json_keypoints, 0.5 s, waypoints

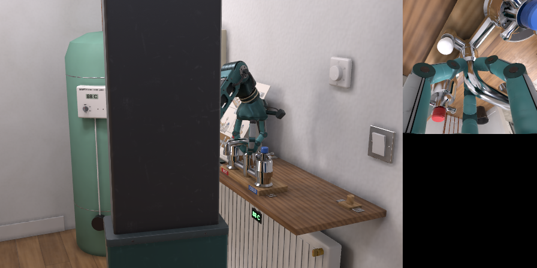R 343 -340 1055, -2 5 -100, -28 96 5, 14, tips 0 -14 152, 14 8 152, -14 8 152. Base. Camera -1003 144 1458, 94 -23 -24, -24 -97 0
{"arm": {"points": [344.3, -345.9, 1175.1, 347.3, -356.8, 1054.4, 337.8, -323.9, 1056.1], "thumb": [0.0, -14.2, 151.6], "index": [13.5, 7.8, 151.7], "middle": [-14.3, 8.2, 151.8]}, "base": [0.0, 0.0, 0.000]}

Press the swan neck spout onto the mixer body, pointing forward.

{"arm": {"points": [344.6, -346.3, 1177.9, 345.3, -350.1, 1057.5, 339.8, -330.9, 1058.5], "thumb": [0.0, -11.3, 150.1], "index": [9.6, 5.4, 149.8], "middle": [-10.3, 5.8, 149.8]}, "base": [0.1, 0.0, 0.000]}
